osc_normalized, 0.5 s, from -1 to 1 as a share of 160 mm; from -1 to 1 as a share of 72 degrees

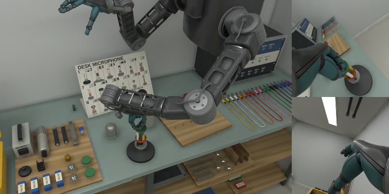R 583 -62 629, 76 30 -57, 61 -7 79, 96, tips 15 -12 123, 21 106 124, 4 106 125, -13 107 122. L 415 121 185, 0 0 -100, 100 -1 0, 4, tips 15 -37 124, 24 -57 126, 6 -55 125, -10 -40 63. Base. Camera 734 885 1009, -33 -71 -62, -91 41 2

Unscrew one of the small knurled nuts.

[0.000, 0.000, 0.000, 0.000, 0.000, 0.000, -1.00, 0.000, 0.000, 0.000, 0.000, 0.000, 0.000, 0.000, 0.000, 0.000, 0.000, 0.000, 0.000, 0.001, 0.009, -0.001, 0.003, -0.002, 0.630, 1.00, 0.001, -0.007, -0.002, -0.001, 0.006, -0.004, 0.000, 0.000, 0.000, 0.000, -0.001, -0.027, 0.000, 0.000, 0.000]
